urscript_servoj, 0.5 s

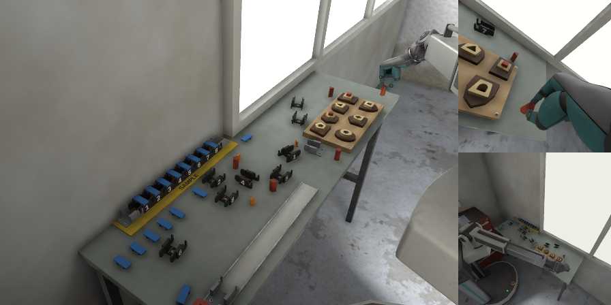R joints 50 78 295 34 -59 -65, 650 -556 74, -1 0 -100, 100 5 -1, 0, tips 15 34 122, 16 60 122, 7 32 72, -8 29 66, -17 31 57. Torso joints 689. Base. Camera -45 686 761, 64 -46 -62, -59 -81 0
servoj([0.8643, 1.3636, 0.295, 0.5872, -1.0261, -1.1415])
rq_move(255)
set_thumb([0.015, 0.034, 0.122])
set_index([0.016, 0.060, 0.122])
set_middle([0.007, 0.032, 0.072])
set_ring([-0.008, 0.029, 0.066])
set_little([-0.017, 0.031, 0.057])
set_torso([0.689])
set_base([0.000, 0.000, 0.0000])

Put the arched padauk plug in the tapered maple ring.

servoj([0.7680, 1.3942, 0.225, 0.2011, -0.8397, -0.3740])
set_thumb([0.016, 0.047, 0.118])
set_index([0.018, 0.050, 0.119])
set_middle([0.007, 0.033, 0.070])
set_ring([-0.008, 0.028, 0.063])
set_little([-0.016, 0.031, 0.057])
set_base([0.000, 0.000, -0.0001])
